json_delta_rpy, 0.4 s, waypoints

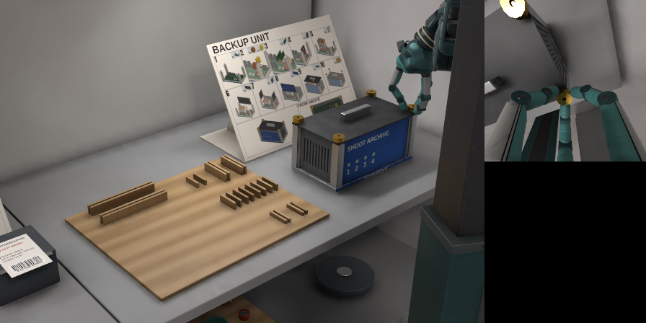R 542 -143 143, -1 0 -100, -44 -90 1, 23, tips 0 -21 152, 16 9 151, -17 10 152. Base. Camera -926 557 816, 87 -17 -46, -19 -98 -1

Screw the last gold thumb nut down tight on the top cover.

{"arm": {"position": {"x": -0.9, "y": 0.8, "z": -0.3}, "rotation": {"roll": 0.0, "pitch": -0.5, "yaw": -54.2}, "grip": 0.03, "thumb": {"thumb_x": 0.0, "thumb_y": 7.4, "thumb_z": -3.8}, "index": {"index_x": -8.6, "index_y": -4.4, "index_z": -4.3}, "middle": {"middle_x": 10.0, "middle_y": -6.1, "middle_z": -4.7}}, "base": {"forward": 0.1, "left": 0.0, "turn_left": 0.0}}
